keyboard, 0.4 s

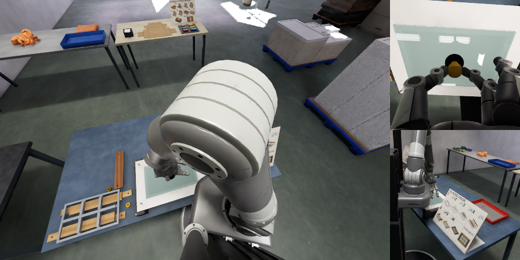R -141 743 194, -2 100 4, 96 1 27, 25, tips 0 -26 175, 30 95 176, 0 23 177, -30 95 176. Base. Head 11 57. Camera 1679, 0 84 54, 100 0 0

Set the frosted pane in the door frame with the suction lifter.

> a2 f4 w1 k1 l1 x15
